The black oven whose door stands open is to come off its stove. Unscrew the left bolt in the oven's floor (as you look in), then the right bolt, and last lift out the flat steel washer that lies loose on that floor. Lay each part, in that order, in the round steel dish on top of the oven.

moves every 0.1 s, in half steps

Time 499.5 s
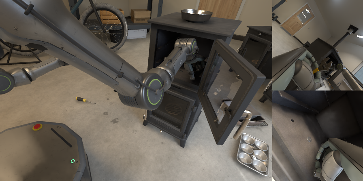C537 R582603422540591489540494591000t519542628i525566631m508553583r488549575l474548567e504562335 L463580439580500440441518421004t522461629i522432630m508447574r488448566l474450560e351590386

Rt497512496
Ri500490496
Rt495503499i502498499
Rt494501499i504500499
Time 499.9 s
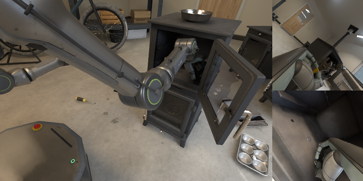C537 R583603423540591489540493591000t514543629i530564631m508553583r488549575l474548567e504562335 L463580440580500440441518421004t522461629i522432630m508447574r488448566l474450560e351590386

Rt493500499i504503499
Rt497498499i502504500
Rt503495500i498506501
Rt510495500i493506501
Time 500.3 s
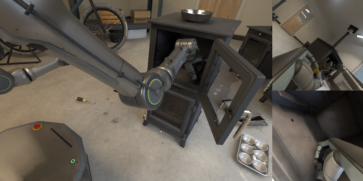C537 R583603422539591489540494591003t512540628i530569630m508553583r488549575l474548567e505562335 L463580440580500440441518421004t522461629i522432630m508447574r488448566l474450560e351590386

Rt512496500i490505501
Rt509499499i492501500
Rt505504499i497496499
Rt502509498i501491498
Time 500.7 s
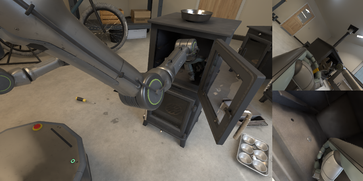C537 R583603422539591489540494591003t523540627i522569630m508553583r488549575l474548567e504562335 L463580440580500440441518421004t522461629i522432630m508447574r488448566l474450560e351590386

Rt500511497i502489497
Rt498509497
Ri501491496
Rt497509496i502491495
Rt497510496i503491495
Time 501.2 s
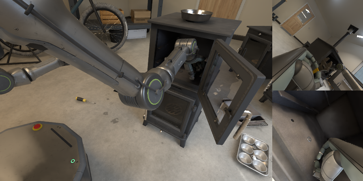C537 R583603422540591489540494591001t522542628i522567631m508553583r488549575l474548567e504562335 L463580439580500440441518421004t522461629i522432630m508447574r488448566l474450560e351590386

Rt496510496
Rt496511496i502490496
Rt496511496i501490496
Rt497512496i501490496
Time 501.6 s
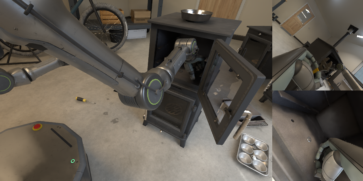C537 R583603423540591489540493591000t517542628i527566631m508553583r488549575l474548567e504562335 L463580439580500440441518421004t522461629i522432630m508447574r488448566l474450560e351590386

hold
Rt495502499i503499499
Rt494500499i504502499
Rt495499499i504503499 Lt501476486
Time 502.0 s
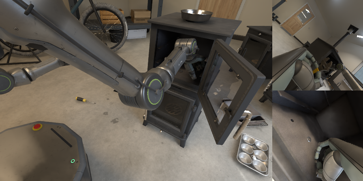C537 R583603422540591489540493591000t512543628i531564630m508553583r488549575l474548567e504562335 L463580440580500440441518421004t522461629i522432630m508447574r488448566l474450560e351590386

Rt500496499i500505500
Rt507495500i495507501
Rt511496500i490506501
Rt511498500i491504501
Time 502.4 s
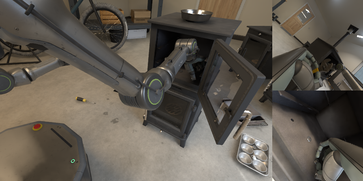C537 R583603422539591489540494591006t517538628i527571630m508553583r488549575l474548567e505562335 L463580440580500440441518421004t520461628i522432631m508447574r488448566l474450560e351590386

Rt507502499i495498500
Rt502507498i499492498
Rt500511497i501488497
Rt498509498i502490497
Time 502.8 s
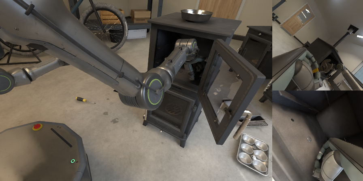C537 R583603422539591489540494591001t523541627i522568630m508553583r488549575l474548567e504562335 L463580440580500440441518421004t519461628i522432631m508447574r488448566l474450560e351590386

Rt498509497
Rt498509496
Rt497509496i502491495
Rt497510496
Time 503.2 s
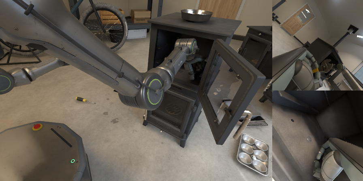C537 R583603422540591489540494591000t522542628i523567631m508553583r488549575l474548567e504562335 L463580439580500440441518421004t519461628i522432631m508447574r488448566l474450560e351590386

Rt496511496i503491495
Rt496511496i502490495
Rt497512496i502490495
hold
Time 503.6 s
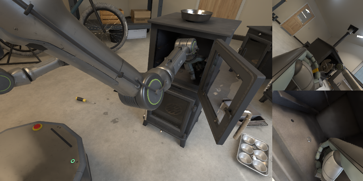C537 R583603422540591489540493591000t517543629i528565631m508553583r488549575l474548567e504562335 L463580439580500440441518421004t519461628i522432631m508447574r488448566l474450560e351590386

Rt495503499i502498500
Rt494501499i503501500
Rt494499499i503503500
Rt498498499i501505500
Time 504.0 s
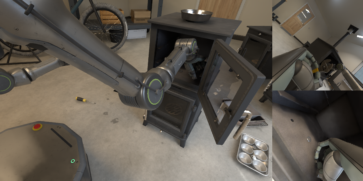C537 R583603422540591489540493591000t510543628i532564630m508553583r488549575l474548567e505562335 L463580440580500440441518421004t519461628i522432631m508447574r488448566l474450560e351590386

Rt505495500i497506501
Rt510495500i492506501
Rt512496500i490504501
Rt508500500i493500500 Lt505477487
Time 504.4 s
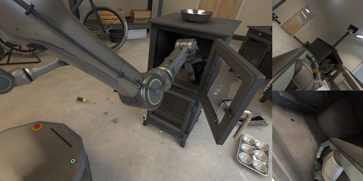C537 R583603422539591489540494591006t519538628i524571631m508553583r488549575l474548567e504562335 L463580440580500440441517421004t519461628i522432631m508447574r488448566l474450560e351590386

Rt504505499i498495499
Rt501510497i501490497
Rt500511497i502489497
Rt498509497
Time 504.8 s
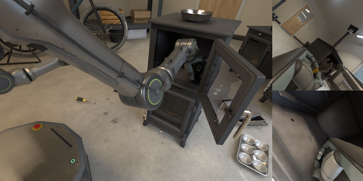C537 R583603422540591489540494591001t523541628i522567631m508553583r488549575l474548567e504562335 L463580440580500440441518421004t521461628i522432630m508447574r488448566l474450560e351590386

Ri502491496
Rt497509496
Rt497510496i503491495
Rt496510496
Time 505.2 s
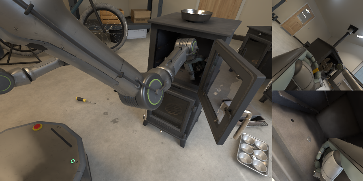C537 R583603422540591489540494591000t520542628i524567631m508553583r488549575l474548567e504562335 L463580439580500440441518421004t521461628i522432630m508447574r488448566l474450560e351590386

Rt497511496i503490495
Rt497511496
Rt498512496i500490496
hold
